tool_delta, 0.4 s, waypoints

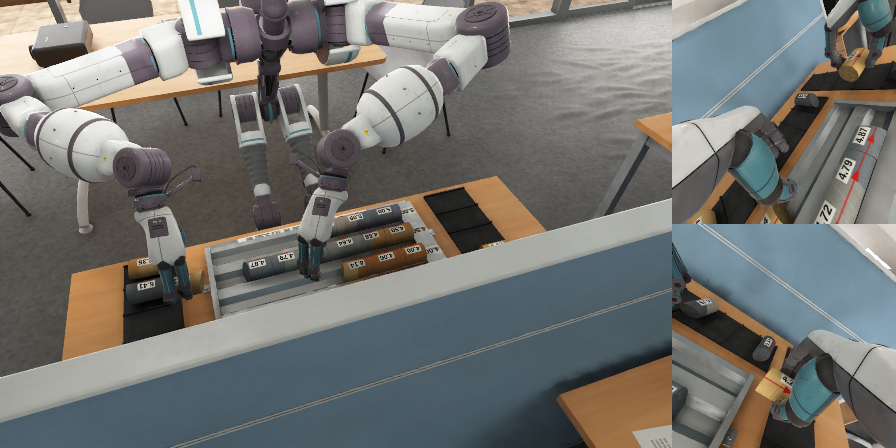R -333 765 592, 2 99 -11, 29 -11 -95, 41, tips 21 28 153, 30 89 155, 6 89 155. L -56 779 663, -2 99 -10, 24 10 97, 49, tips 21 -23 153, 30 -93 155, 6 -92 155. Base. Camera 873, -1 71 71, 100 1 0

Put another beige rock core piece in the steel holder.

R621504495500500499485t503530492i499480495m500490497 L374496498502507553499t501500500i500500500m500500500 B500500500
